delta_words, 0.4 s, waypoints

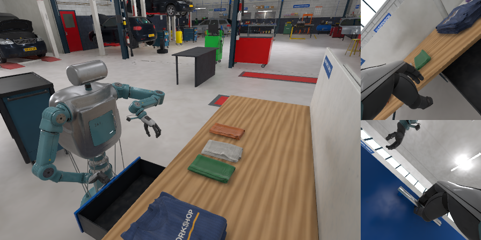R -466 899 936, 84 31 -44, 28 -95 -15, 0, tips 16 39 123, 21 50 125, 7 48 123. L -199 691 1148, 15 99 -8, -87 17 45, 50, tips 15 -14 124, 21 -79 126, 4 -79 126. Base. Camera 1623, -1 45 89, 100 3 0

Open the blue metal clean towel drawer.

R left 16 up 3 away 10 tipaway 0t504531484i498477486m498493495 L left 1 up 1 away 1 tipaway 0 close 1t500500500i500500500m500500500 B500500500
